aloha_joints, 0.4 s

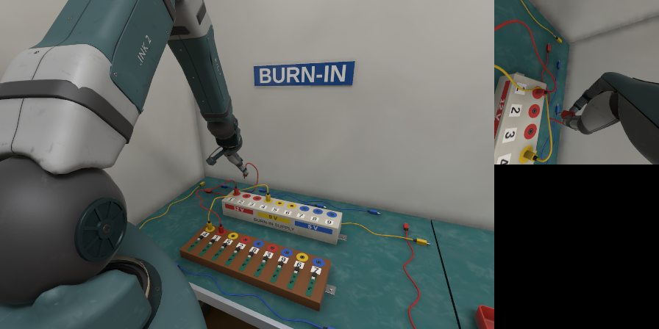R joints -32 39 107 -11 -45, 580 314 166, 44 -23 -87, 39 92 -5, 1, tips 17 35 125, 16 57 126, 7 45 62. Torso joints 713. Base. Camera 62 -236 508, 64 66 -39, 70 -71 -6
[-0.566, 0.685, 1.874, -0.185, -0.793, 0.01, 0.017, 0.035, 0.125, 0.016, 0.057, 0.126, 0.007, 0.045, 0.062, 0.713, 0.000, 0.000, 0.000]

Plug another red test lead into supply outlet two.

[-0.565, 0.809, 1.850, -0.286, -0.794, 0.00, 0.017, 0.046, 0.121, 0.017, 0.046, 0.122, 0.007, 0.045, 0.062, 0.713, 0.000, 0.000, 0.000]
